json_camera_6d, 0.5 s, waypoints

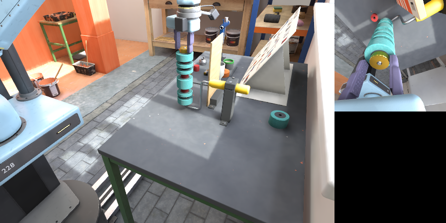R 66 -198 648, 5 82 58, 68 40 -62, 42. Camera 452, -5 -81 -58
{"arm": {"position": [0.066, -0.198, 0.648], "rotation": [0.733, -0.421, 0.535, 0.679, 0.397, -0.618], "gripper": 0.042}}

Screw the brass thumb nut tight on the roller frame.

{"arm": {"position": [0.072, -0.209, 0.663], "rotation": [-0.266, -0.547, 0.794, 0.963, -0.190, 0.192], "gripper": 0.042}}
